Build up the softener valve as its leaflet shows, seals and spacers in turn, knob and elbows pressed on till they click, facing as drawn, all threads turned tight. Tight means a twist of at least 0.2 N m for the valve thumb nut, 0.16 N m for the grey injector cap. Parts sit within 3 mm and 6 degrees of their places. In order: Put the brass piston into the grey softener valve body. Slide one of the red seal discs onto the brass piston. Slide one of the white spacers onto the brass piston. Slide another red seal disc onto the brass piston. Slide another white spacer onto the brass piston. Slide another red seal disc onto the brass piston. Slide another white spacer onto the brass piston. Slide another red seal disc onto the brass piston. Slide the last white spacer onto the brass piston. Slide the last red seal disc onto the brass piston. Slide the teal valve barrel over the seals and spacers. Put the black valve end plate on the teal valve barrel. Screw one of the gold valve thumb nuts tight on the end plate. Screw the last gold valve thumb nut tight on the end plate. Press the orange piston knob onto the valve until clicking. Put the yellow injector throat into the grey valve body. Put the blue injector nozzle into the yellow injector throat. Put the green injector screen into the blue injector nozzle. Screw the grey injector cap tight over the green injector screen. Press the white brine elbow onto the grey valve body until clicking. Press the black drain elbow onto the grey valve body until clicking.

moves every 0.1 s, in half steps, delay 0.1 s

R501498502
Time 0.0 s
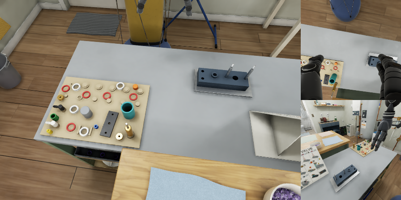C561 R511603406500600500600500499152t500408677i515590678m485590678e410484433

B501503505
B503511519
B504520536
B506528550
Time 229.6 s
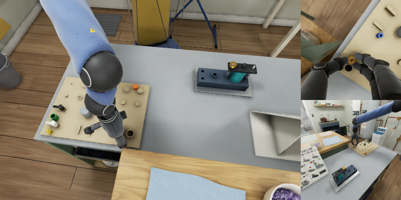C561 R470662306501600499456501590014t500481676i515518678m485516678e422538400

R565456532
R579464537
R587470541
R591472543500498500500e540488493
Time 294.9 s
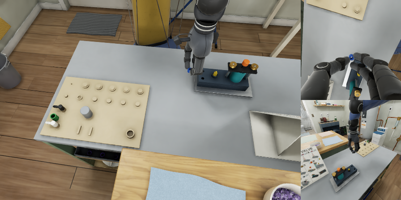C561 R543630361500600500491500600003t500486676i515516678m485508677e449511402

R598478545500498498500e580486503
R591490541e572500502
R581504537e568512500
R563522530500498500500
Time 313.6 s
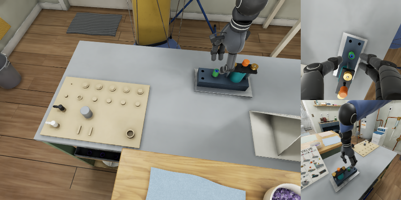C561 R568637373500600502489498599048t500464677i515535678m485535678e467516401

R423470479500498500500
R409488473500496500500
R403502475e424500500
R405506475500498500500e426502502
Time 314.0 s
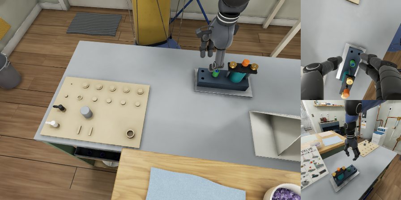C561 R550632367500600502487498599049t500464677i515535678m485535678e450513401

R403508475500498500500e424504504
R403506473500496500500e426506506
R401508473e426508508
R401508473500498502500e428508510
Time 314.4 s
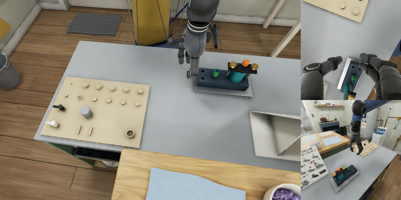C561 R528634360500600502485499599049t500464677i515535678m485535678e432513403

R401508473498498502500e432508512
R403508473498496500500e432508514
R403508475e432508516
R401506475500498502500
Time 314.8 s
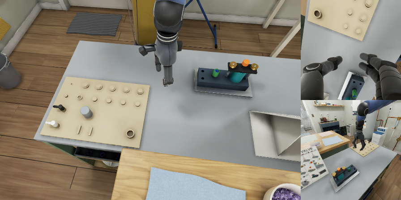C561 R506637354501600501483499598049t500464677i515535678m485535678e415514406

R403506473500498502500
R403508473498498500500
R401508473498498500500
R401508473498496500500e449508520
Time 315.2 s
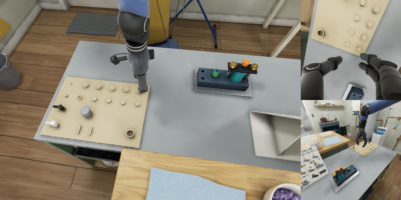C561 R484639347501600501481499598049t500464677i515535678m485535678e401517411

R403508473
R403506475498498502500
R401506473498498502500
R403506473500496500500e463512517
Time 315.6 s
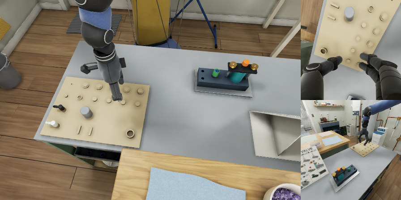C561 R462642340500600500479500598049t500464677i515535678m485535678e390518416

R403508473e466514515
R405508473498498502500e458534515
R413516477498498502500e462544511
R423526482498498502500e476532507
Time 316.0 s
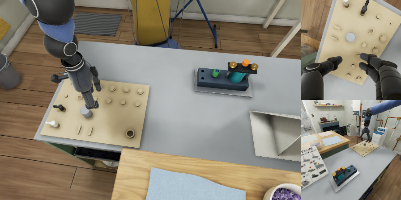C561 R441644334501600500477500597049t500464677i515535678m485535678e381523419

R448534488e490526500
R472534493
R488526498
R496516502
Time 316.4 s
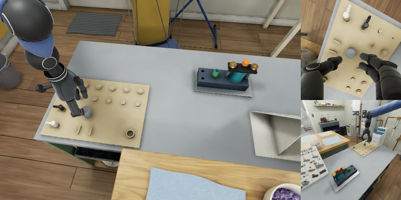C561 R431652331500600500476500597049t500464677i515535678m485535678e379528420

hold
R502498502
R502496502
hold
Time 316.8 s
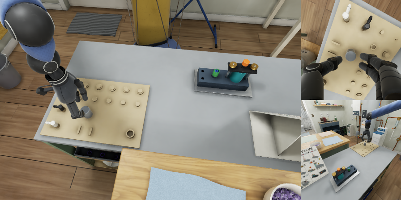C561 R430654330500600500476500597049t500464677i515535678m485535678e379528420

hold
hold
hold
R502494504
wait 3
R502510502e502524494
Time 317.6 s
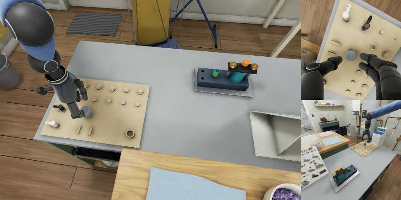C561 R430654331500600500476500597049t500464677i515535678m485535678e379528420

R502524502e500542492
R502534502
R502536502
R502528502
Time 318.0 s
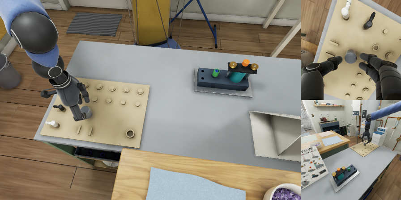C561 R431661330500600500476500597049t500464677i515535678m485535678e379534418

R500516502
R500506502
hold
R502496504
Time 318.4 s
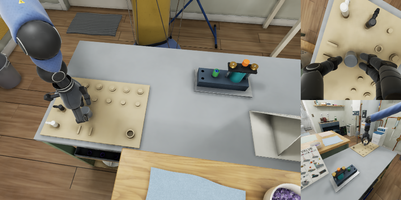C561 R431664330500600500476500597049t500464677i515535678m485535678e379536418

hold
Rt500505500i500495500m500495500
hold
Rt500505500i500495500m500494500
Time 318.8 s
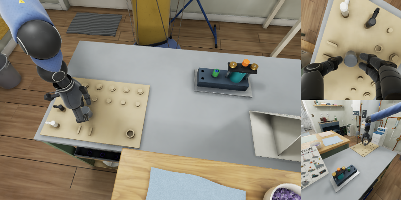C561 R431664330500600500476500597042t500467677i515532678m485532678e379536418

Rt500505500i500495500m500494500
Rt500505500i500495500m500494500
Rt500505500i500495500m500494500
Rt500505500i500495500m500494500
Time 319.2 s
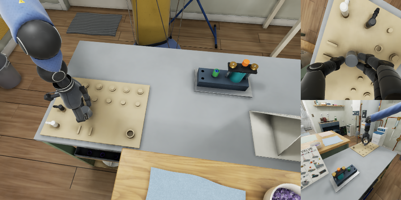C561 R431664330500600500476500597032t500472677i515527678m485526678e379536418

Rt500501500i500499500m500498500
Rt500506498i500496499m500496499
Rt500511496i500492497m500493497
Rt500515494i500489496m500489496
R502490502t500514495
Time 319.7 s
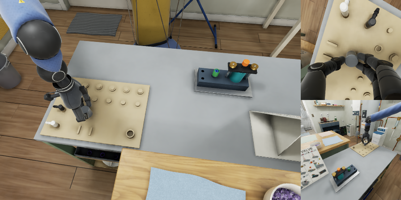C561 R431664330500600500476500597029t500474677i515526678m485524678e379536418

R502482502i500489497
R504468504m500489497
R510458506500498500500
R528452511
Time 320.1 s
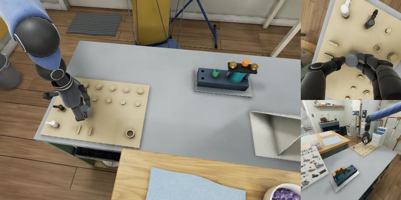C561 R431659331500600499476501597028t500474676i515526678m485524678e378533419

R551454516500498500500
R573460524500498500500
R589466529500496500500e535482481
R597472531
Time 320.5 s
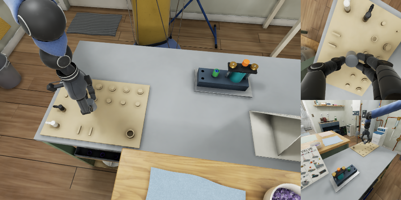C561 R443651334501600499474501597028t500475676i515526678m485524678e382529418

R601474531502496500500
R599478533502496500500
R599476533500496500500
R599476533500496500500e551488476
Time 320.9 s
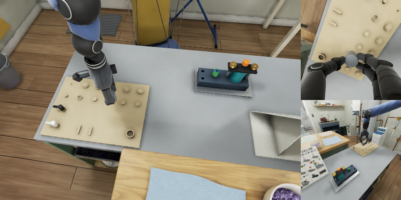C561 R465646341500600499471501596028t500475676i515526678m485524678e391526413

R601476531500496498500e555486476
R601476531502496498500
R599476533502496500500
R599476533500496500500
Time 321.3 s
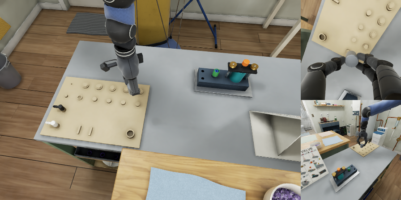C561 R487641348500600499469501595028t500475676i515526678m485524678e403523408

R599476531500496500500e565490478
R599476533500496500500e569486480
R601476533500496498500e580464485
R601476533500496498500e584464487
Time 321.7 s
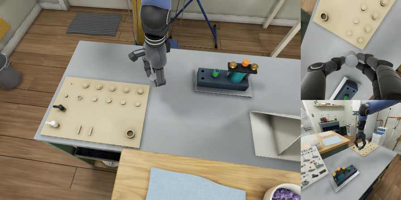C561 R509637355500600499466501594028t500475676i515526678m485524678e419517404

R599474531500496500500e578480487
R599476531e576492488
R599478531500496498500e576492490
R599478533
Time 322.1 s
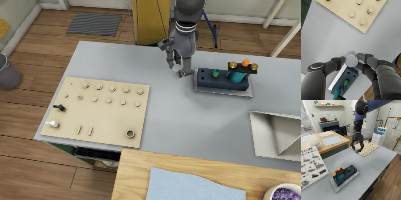C561 R530632362500600499463501593028t500475676i515526678m485524678e436513402

R599476533500496500500
R599478533500496500500
R599480531500496498500
R593490531500496498500
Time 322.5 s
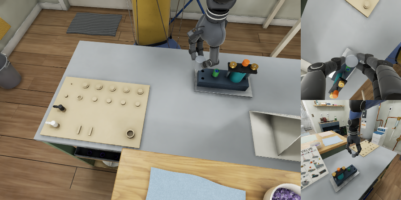C561 R552628369500600499460501592028t500475676i515526678m485524678e454512402

R583504527500496500500e584490505
R565522522e576484510
R546534514e552506502
R524542509e526530493
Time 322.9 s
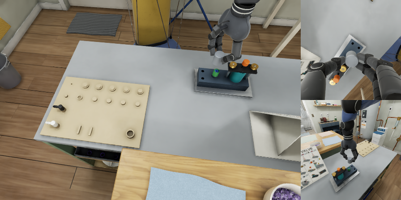C561 R568631374500600500459500591028t500475676i515526678m485524678e470510403

R510542506e514532492
R502530502
R500516502
R500506504
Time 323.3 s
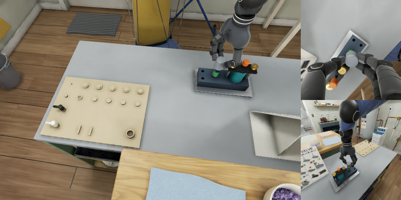C561 R570639374500600500458500591028t500475676i515526678m485524678e471514402

hold
hold
R502498502
hold
hold
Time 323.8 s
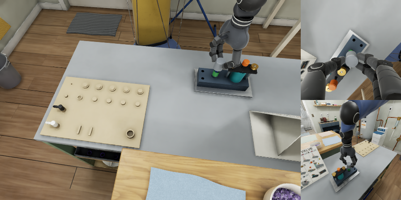C561 R570640374501600500458501591028t500475676i515526678m485524678e471515402

hold
hold
hold
R500498502
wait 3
R502506502
R502516500502500502500
R504522500504498502500
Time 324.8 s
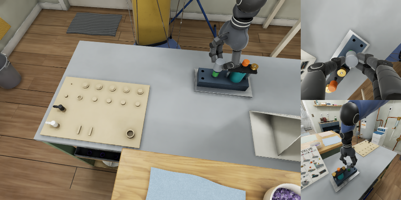C561 R570642374500600500458500591028t500475676i515526678m485524678e472516402

R504520500504500502500
R502520502502500502500
R502518502
R502514502500500500500
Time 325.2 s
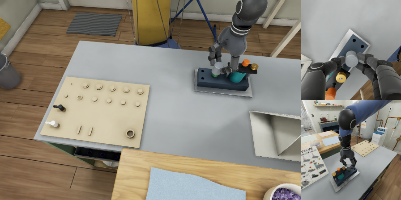C561 R571647374499600503458497591028t500475676i515526678m485524678e474520401

R502512502
R502512502
R502514502
R502514504
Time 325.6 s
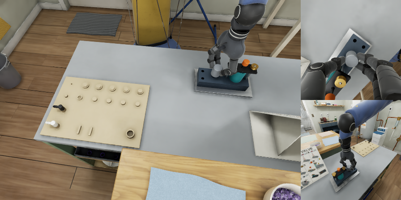C561 R571650374499600503458497591028t500475676i515526678m485524678e475522400

R500512504t500513496i500488496m500488496
hold
hold
R500500500500514500500
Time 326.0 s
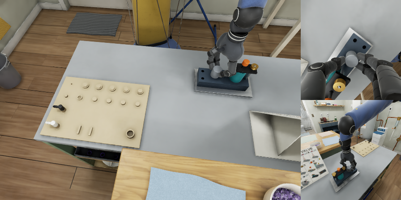C561 R571652374499600503458497591028t500475676i515525678m485524678e475523400

R500500500500528500500
R498498500500534500500
R498500500500534500500
R498500500500534500500e498516496
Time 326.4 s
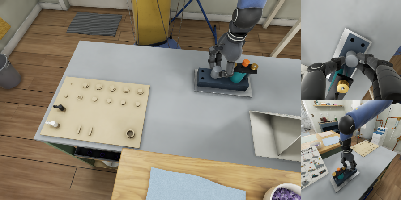C561 R571652374500600503480497598028t500475676i515525678m485524678e473526399

R498498502500534500500
R498500502500534500500
R498500500500532500500
R498498500500532502500
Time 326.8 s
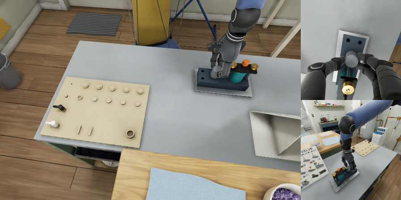C561 R571652374501600503505497600028t500475676i515525678m485524678e471529398

R498500502500534502500
R498500502500534500500
R498498500500532500500
R498500500500524500500
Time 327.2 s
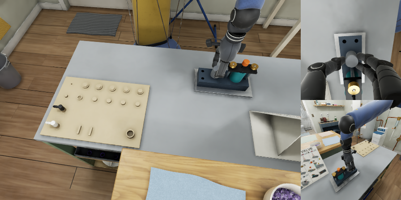C561 R570652374502600503530497595028t500475676i515526678m485524678e469532398

R498500502500514500500
R500498502500508500500
hold
hold
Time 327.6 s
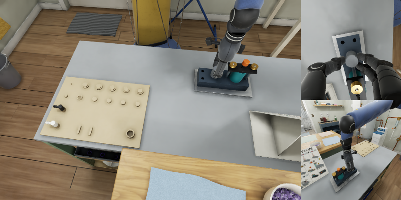C561 R570652374502600503536497593028t500475676i515526678m485524678e468533398

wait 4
Rt500506498i500494498m500494498
R498500502500498498500t500499500i500499500m500499500
R498498506498500486500t500498500i500501500m500501500e454508496
R496494512493500474500t500497500i500502500m500503500
R497492516491500466500t500497500i500504500m500504500
